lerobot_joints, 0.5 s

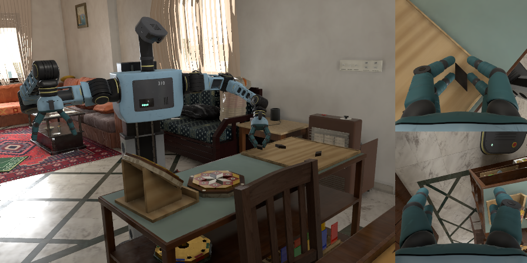R joints 132 98 -106 112 -85 115 106, 337 -464 1061, 0 0 -100, 0 100 0, 112, tips 19 -66 131, 19 66 131, -19 66 131, -19 -66 131. L joints 96 122 -114 121 -75 48 -139, 350 427 881, 49 -35 -80, -58 -81 0, 20, tips 19 18 131, 19 -18 130, -19 -19 132, -19 20 132. Torso joints 675. Base. Camera 1638 -563 1342, -86 44 -24, 46 88 -4
{"right_j1.pos": 131.6, "right_j2.pos": 98.4, "right_j3.pos": -106.1, "right_j4.pos": 112.4, "right_j5.pos": -85.4, "right_j6.pos": 115.5, "right_j7.pos": 105.9, "right_grip.pos": 100, "right_thumb_x.pos": 18.6, "right_thumb_y.pos": -65.9, "right_thumb_z.pos": 131.1, "right_index_x.pos": 18.6, "right_index_y.pos": 65.8, "right_index_z.pos": 131.2, "right_middle_x.pos": -18.6, "right_middle_y.pos": 65.8, "right_middle_z.pos": 131.2, "right_ring_x.pos": -18.6, "right_ring_y.pos": -65.8, "right_ring_z.pos": 131.2, "left_j1.pos": 96.4, "left_j2.pos": 122.1, "left_j3.pos": -114.2, "left_j4.pos": 120.7, "left_j5.pos": -74.9, "left_j6.pos": 47.5, "left_j7.pos": -138.6, "left_grip.pos": 18, "left_thumb_x.pos": 18.6, "left_thumb_y.pos": 17.8, "left_thumb_z.pos": 131.1, "left_index_x.pos": 18.6, "left_index_y.pos": -18.2, "left_index_z.pos": 130.5, "left_middle_x.pos": -18.6, "left_middle_y.pos": -19.5, "left_middle_z.pos": 131.7, "left_ring_x.pos": -18.6, "left_ring_y.pos": 19.8, "left_ring_z.pos": 131.8, "t1.pos": 675.4, "forward.pos": 0.0, "left.pos": 0.0, "turn_left.pos": 0.0}

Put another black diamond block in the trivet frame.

{"right_j1.pos": 131.6, "right_j2.pos": 98.4, "right_j3.pos": -106.1, "right_j4.pos": 112.4, "right_j5.pos": -85.4, "right_j6.pos": 115.4, "right_j7.pos": 105.9, "right_grip.pos": 100, "right_thumb_x.pos": 18.6, "right_thumb_y.pos": -65.8, "right_thumb_z.pos": 131.2, "right_index_x.pos": 18.6, "right_index_y.pos": 65.7, "right_index_z.pos": 131.2, "right_middle_x.pos": -18.6, "right_middle_y.pos": 65.7, "right_middle_z.pos": 131.2, "right_ring_x.pos": -18.6, "right_ring_y.pos": -65.7, "right_ring_z.pos": 131.2, "left_j1.pos": 95.8, "left_j2.pos": 120.3, "left_j3.pos": -112.3, "left_j4.pos": 123.4, "left_j5.pos": -77.5, "left_j6.pos": 46.9, "left_j7.pos": -132.6, "left_grip.pos": 18, "left_thumb_x.pos": 18.6, "left_thumb_y.pos": 17.9, "left_thumb_z.pos": 131.0, "left_index_x.pos": 18.6, "left_index_y.pos": -18.7, "left_index_z.pos": 130.5, "left_middle_x.pos": -18.6, "left_middle_y.pos": -16.9, "left_middle_z.pos": 131.0, "left_ring_x.pos": -18.6, "left_ring_y.pos": 16.9, "left_ring_z.pos": 130.9, "t1.pos": 675.6, "forward.pos": 0.1, "left.pos": 0.3, "turn_left.pos": 0.0}
